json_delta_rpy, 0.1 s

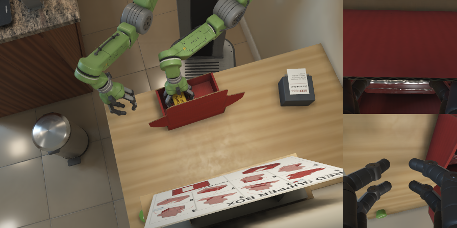R 531 -322 131, 21 34 -92, -36 90 25, 25, tips 18 -21 147, 18 20 146, -18 21 147, -18 -21 146. L 476 -116 24, 32 10 -94, -31 95 0, 56, tips 19 37 147, 18 -36 146, -18 -36 147, -18 37 146. Base. Camera 903 -55 1253, -29 -8 -95, -1 100 -8

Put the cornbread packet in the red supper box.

{"left": {"grip": 0.53, "index": {"index_x": 0.0, "index_y": -1.1, "index_z": 0.5}}}
